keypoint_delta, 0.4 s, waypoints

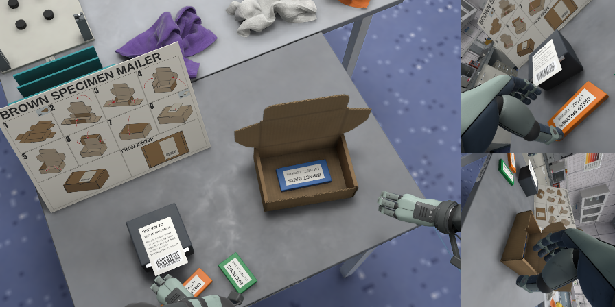R 334 1149 368, -14 89 44, -96 -22 15, 46, tips 13 10 105, 18 68 105, 3 69 105, -10 69 102. L -130 1198 193, -4 100 5, 71 6 -70, 63, tips 13 -2 104, 17 -77 105, 4 -77 105, -11 -78 102. Base. Camera 1287, -2 92 40, 100 2 0

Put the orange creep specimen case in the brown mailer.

R501501502504502500496500501t500500500i500500500m500500500r500500500 L509561490479507518475485522t501500500i500500500m500500500r500500500 B500500500
